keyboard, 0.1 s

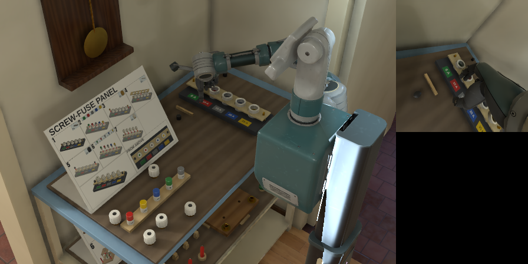R 17 1204 1542, 0 100 0, 14 0 99, 54, tips 15 13 124, 24 81 125, 6 82 125, -10 40 66, -21 39 59. Base. Camera 1309, 0 67 74, 100 0 0

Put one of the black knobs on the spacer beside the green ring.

> a6 f2 s2 q2 x8 thumb 0 1 0 index 0 -1 0 middle 0 -1 0
